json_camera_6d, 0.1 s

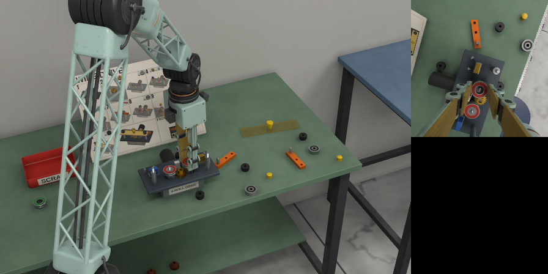R -55 68 1855, 4 79 61, 52 51 -69, 40. Base. Camera 1298, -4 -79 -61
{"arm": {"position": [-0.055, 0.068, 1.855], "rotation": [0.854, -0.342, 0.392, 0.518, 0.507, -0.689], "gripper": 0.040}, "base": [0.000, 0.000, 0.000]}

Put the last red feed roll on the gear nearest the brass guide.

{"arm": {"position": [-0.055, 0.070, 1.857], "rotation": [0.854, -0.341, 0.392, 0.519, 0.507, -0.688], "gripper": 0.001}, "base": [0.000, 0.000, 0.000]}
